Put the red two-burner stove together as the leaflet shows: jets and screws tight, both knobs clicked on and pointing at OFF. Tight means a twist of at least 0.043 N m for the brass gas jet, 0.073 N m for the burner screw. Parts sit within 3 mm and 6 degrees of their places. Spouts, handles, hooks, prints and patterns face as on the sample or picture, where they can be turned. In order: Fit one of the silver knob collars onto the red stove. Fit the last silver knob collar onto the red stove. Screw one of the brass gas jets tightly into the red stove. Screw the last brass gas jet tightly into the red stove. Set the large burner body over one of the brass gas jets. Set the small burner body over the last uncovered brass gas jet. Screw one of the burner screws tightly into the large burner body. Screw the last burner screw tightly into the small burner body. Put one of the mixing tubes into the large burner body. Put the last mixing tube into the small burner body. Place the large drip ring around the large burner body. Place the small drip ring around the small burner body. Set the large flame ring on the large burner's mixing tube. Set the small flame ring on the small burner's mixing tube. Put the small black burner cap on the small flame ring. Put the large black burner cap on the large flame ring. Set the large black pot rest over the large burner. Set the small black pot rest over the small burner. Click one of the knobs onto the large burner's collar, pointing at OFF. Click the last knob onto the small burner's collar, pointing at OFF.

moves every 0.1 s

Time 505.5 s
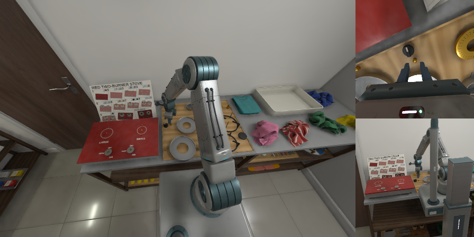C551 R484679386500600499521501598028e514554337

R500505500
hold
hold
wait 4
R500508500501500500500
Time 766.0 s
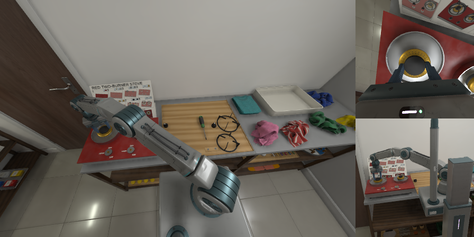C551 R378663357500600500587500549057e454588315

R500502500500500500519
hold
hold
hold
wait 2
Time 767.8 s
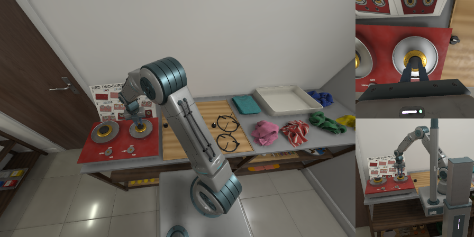C551 R439658364499600501598500521018e487546315

R571502508500510500500
R571502508500510499500
R571502508499510499500
R570502508499510500500
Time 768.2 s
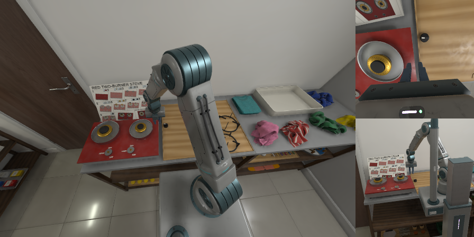C551 R468659367499600501600501506018e501539314

R570502508500510500500
R571502508500510499500
R571502508500510499500
R571502509500510500500
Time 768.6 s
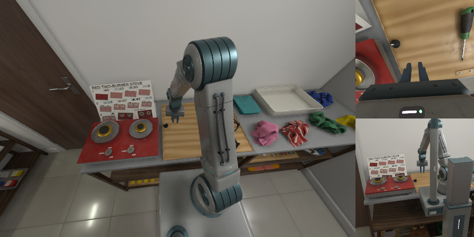C551 R497659370500600501600500492018e514535313

R571503508500510500500
R571502508500511500500
R570502508500511499500
R571502509500510499500
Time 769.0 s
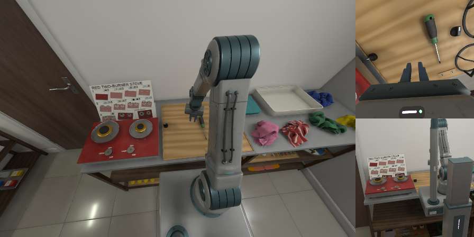C551 R523660373500600501598501479018e525534315

R570502509500510500500
R571502509500510500500
R571502508500510500500
R570503508500510500500
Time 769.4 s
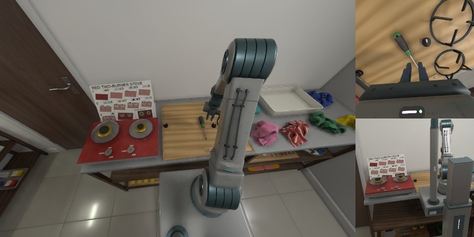C551 R555661376499600501593501464018e537537319

R570502509500510499500
R569503508500510499500
R563505508500509500500
R554509506500508500500
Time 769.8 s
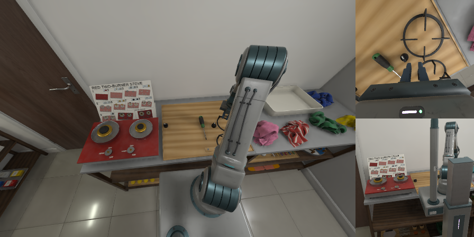C551 R582663379499600500587501451018e550542323

R538516505500505500500
R522522503500503499500
R509521501
R503516500
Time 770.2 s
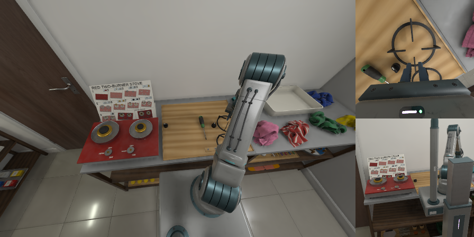C551 R591671380500600500585500448018e556548328

R500512500
R500509500
R499506500
R500502500
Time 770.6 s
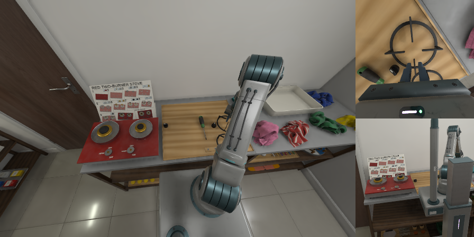C551 R591674380500600500586500448018e557550330

hold
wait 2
R499504501500501501500
R499509501
R500512501
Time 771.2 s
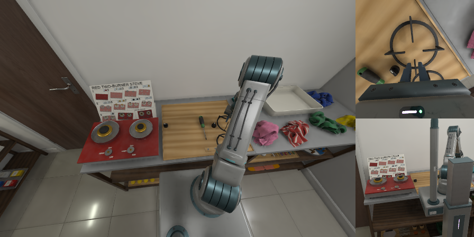C551 R591676380499600500585501447018e558552331

R500510500
R500509500
R500508500
R500505500
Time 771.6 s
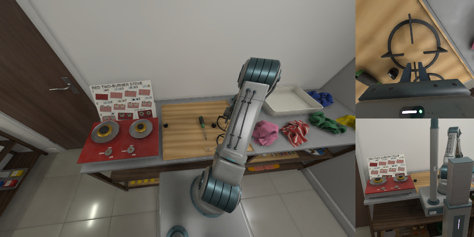C551 R591680380499600500585501447018e559554333

R500502500
hold
R500500500500500500482
hold
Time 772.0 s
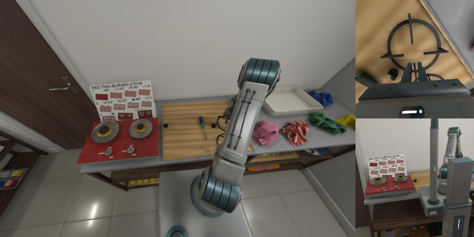C551 R591681381499600500585501447015e559554333

hold
hold
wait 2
R500483500
R499466500
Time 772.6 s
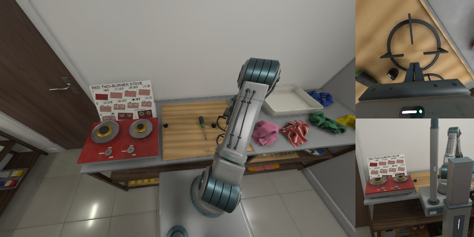C551 R590679380499600500585500447004e559553332

R494450499501499500500
R485447497500497500500
R470452496500494500500
R454461494500491499500
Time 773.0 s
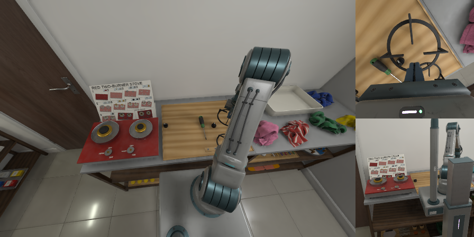C551 R585659380499600500587501451004e551542322

R440473491500488499500
R433480490500486500500
R431486490500486501500
R431489490500486500500
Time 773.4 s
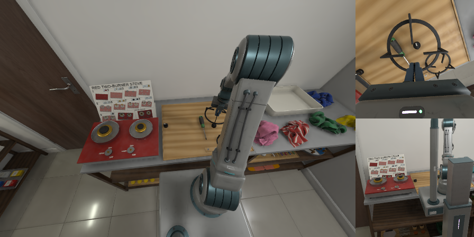C551 R559650376500600500595500467004e539533312

R430490489500486500500
R429489489500486500500
R430489489500486501500
R430489490500486501500
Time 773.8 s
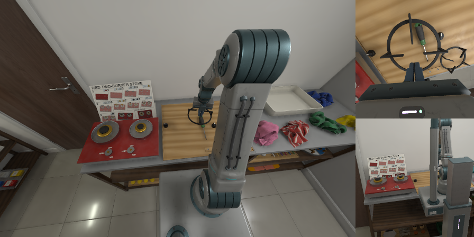C551 R530646372500600500599500487004e530529305

R431489490500486500500
R431489490500486500500
R430489489500486500500
R431489489500486501500
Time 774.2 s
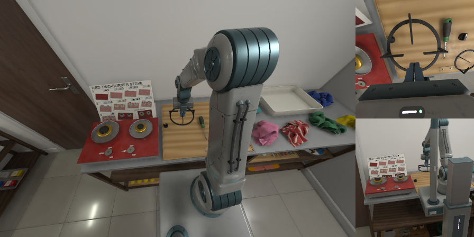C551 R501642368500600499600500507004e522528302

R430489490501486501500
R431490490501486501500
R430489490500486500500
R430489490500486500500
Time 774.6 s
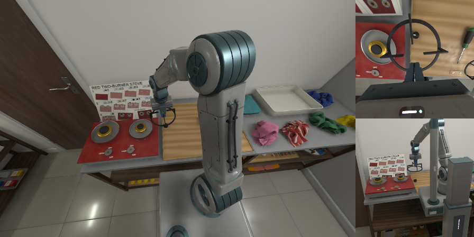C551 R472637364500600500596500527004e514530303

R430489490500486500500
R431489490501485501500
R430489490500486501500
R430489490500486501500
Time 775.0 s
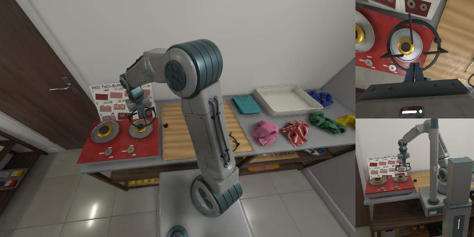C551 R444633360500600500589500546004e502535307

R430489490500486501500
R430489489501486501500
R431490490501486500500
R430494490500486500500
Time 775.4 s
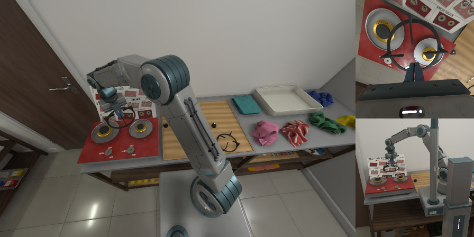C551 R415629356500600500578500562004e487545312

R433504491500486501500
R438516491500487501500
R452530493501491501500
R467541496501494501500
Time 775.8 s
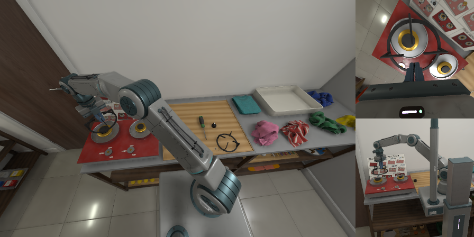C551 R392633352501600499567500574004e468563314

R482542499501496501500
R492537500
R497527500
R500518500500500501500
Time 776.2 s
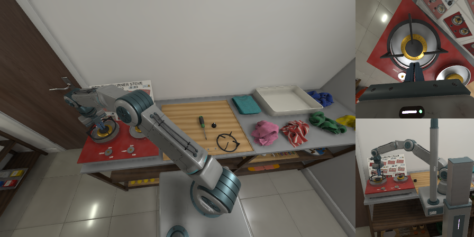C551 R385651351501600500563500578004e463572316

R501511501
R501509501
hold
hold
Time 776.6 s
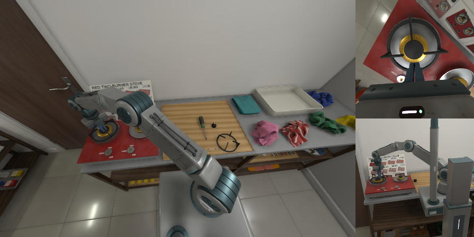C551 R385655351500600500563500578004e462573316

hold
hold
hold
R501500500
R501501500501500501500
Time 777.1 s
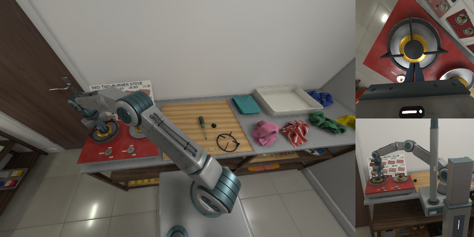C551 R385655351500600500563500578004e462573316

R500503500501501501500
R500503500501501501500
R500504500
R501504500
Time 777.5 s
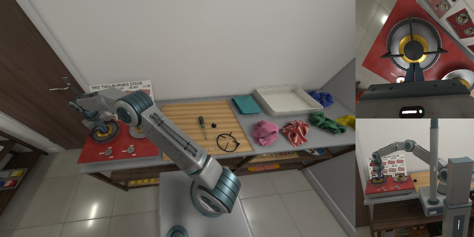C551 R385657352499600501564500577004e462572316

R501504500
R500504500
R500504500
R500504500
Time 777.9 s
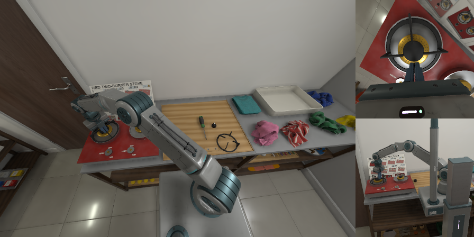C551 R385659352499600501564500577004e462573317

R500504500
R500502500
hold
hold
R501500500500500500513
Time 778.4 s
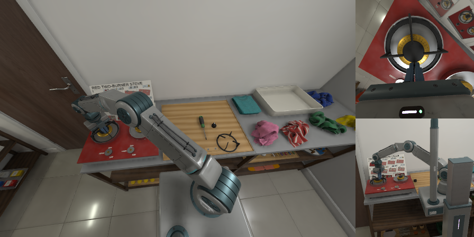C551 R385660352499600501564500577004e462574317

hold
hold
R500500500
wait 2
R501483500
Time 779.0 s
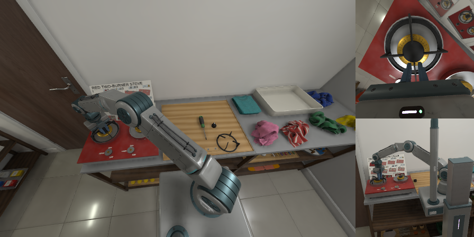C551 R385660352499600501564500577017e462574317

R505468501500501500500
R525468504501505500500e523468501
R548483507500509500500
R564495510500512500500
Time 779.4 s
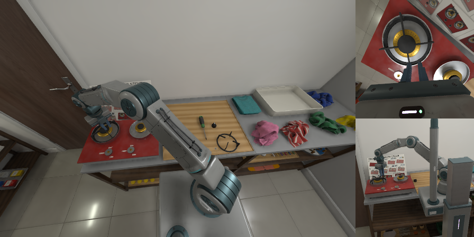C551 R391651353499600502567499574017e471563317

R569501511499513500500
R570505511500514500500
R571507512500514499500
R572507511500514499500
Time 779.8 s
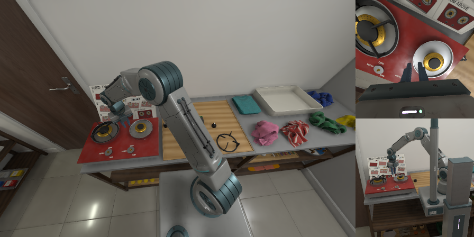C551 R423652358499600502581500558017e487548316

R571506510499514499500
R571506511499514500500
R571506511500513500500
R571506511500513500500
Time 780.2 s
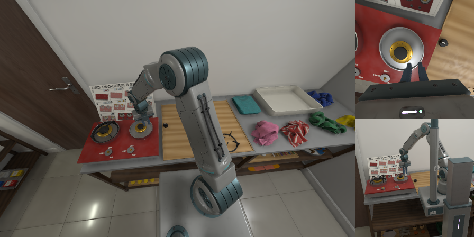C551 R452655362499600501591500541017e501539314

R571506510500514499500
R571506509499514499500
R571506508499514499500
R571506507500514500500
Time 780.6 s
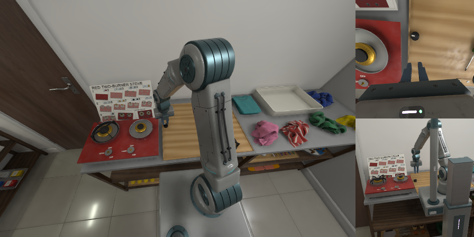C551 R481657365500600501597500523017e513535313

R571507506500514500500
R571506504500514500500
R571506502500514499500
R571506500500514499500
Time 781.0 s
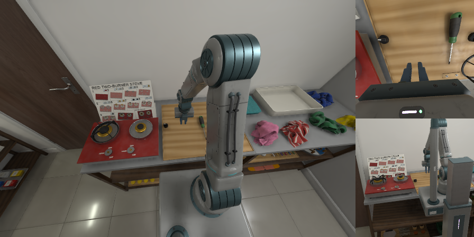C551 R510660367500600501600500503017e524533312

R570506499500514500500
R571507497500514500500
R571507495500514500500
R571507492499514499500
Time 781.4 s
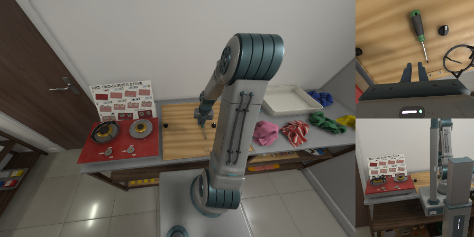C551 R539663365500600501599501483017e536533313

R571506490500514499500
R570506488500514500500
R568506485500514500500
R562506484500513500500
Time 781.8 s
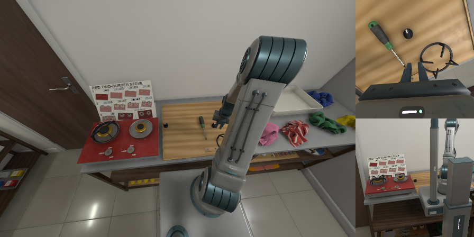C551 R568665360500600500593500464017e548535313

R554506484500511499500
R542510487500508499500
R530514491500506500500
R516514495
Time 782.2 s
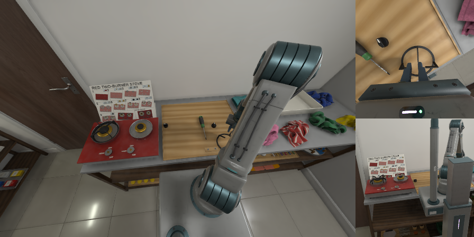C551 R586669355500600500588500452017e558538314

R506513498
R500511499500500499500
R500509500
R500505500
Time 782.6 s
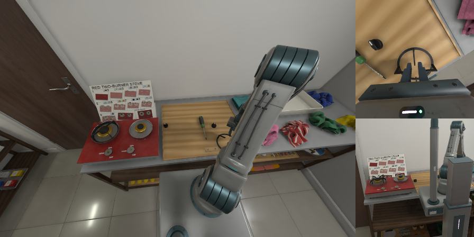C551 R588674354500600500587500451017e560540316

R500502500
hold
hold
hold
R500504501
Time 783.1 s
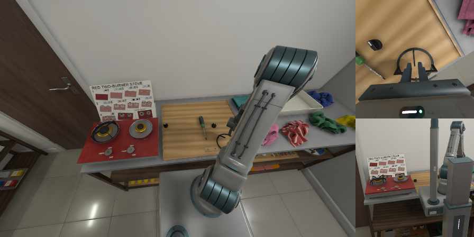C551 R588675354500600500587500451017e560540317

R499509502499501501500
R499512502
R500511501
R500509499
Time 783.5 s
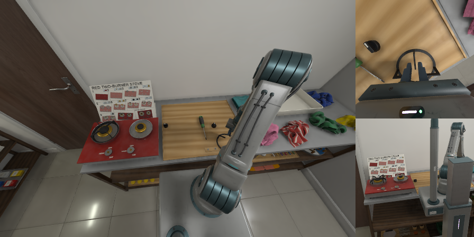C551 R588679354499600499587500451017e562543320

R500508500
R500505500
hold
hold
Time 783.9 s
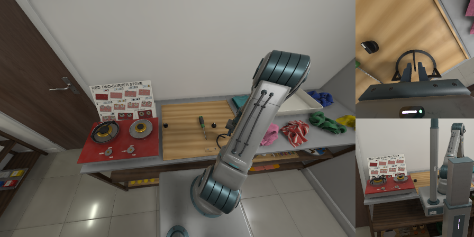C551 R588681354500600500587500451017e563544321

R500500500500500500484
hold
hold
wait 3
R495484502500499500500
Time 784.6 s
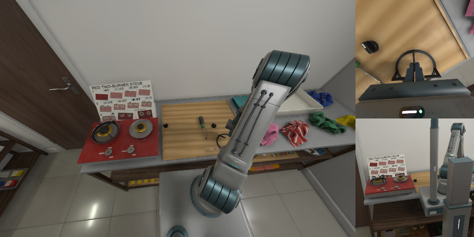C551 R588681355500600500587500451003e563544321

R488468505500497500500
R471461512500492500500
R455465518500488500500
R443472523500485500500
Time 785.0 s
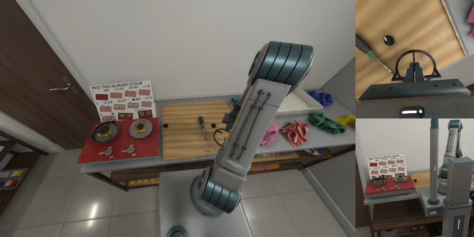C551 R577668359500600500591500460003e552537315

R438477523500483500500
R435480520500482500500
R434480517500483500500
R432480513500483501500
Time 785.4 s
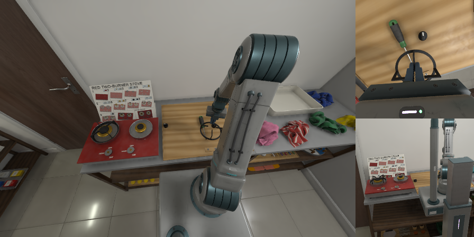C551 R551659368501600500598499483003e540533312

R432480510500483501500
R433481507500482500500
R432481506500482500500
R431480504500483501500
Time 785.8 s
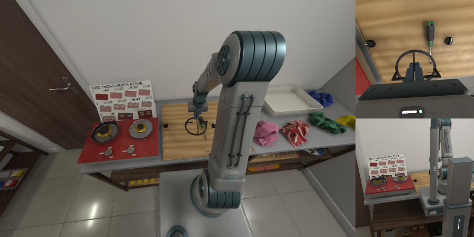C551 R523651371500600500600500508003e530531308

R432480502499483501500
R432480501500483500500
R431481500500483500500e484503502
R431481498500483500500
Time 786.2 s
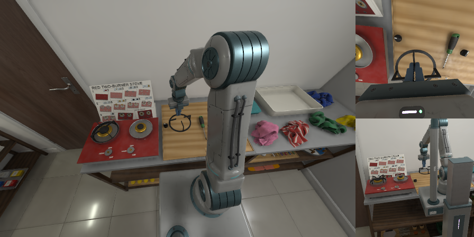C551 R495643372500600500595500531003e523531308

R432481497500483501500
R432480496500483501500
R432480496500483500500
R432482496500483500500
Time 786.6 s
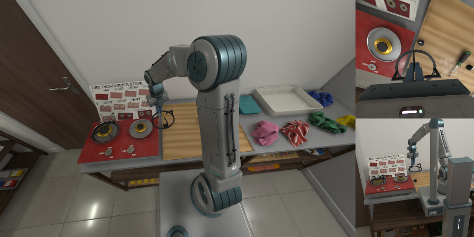C551 R470636371500600500586500551003e514533310

R431485495500483500500
R432494495500483501500
R436507495500484501500
R450525497500488500500
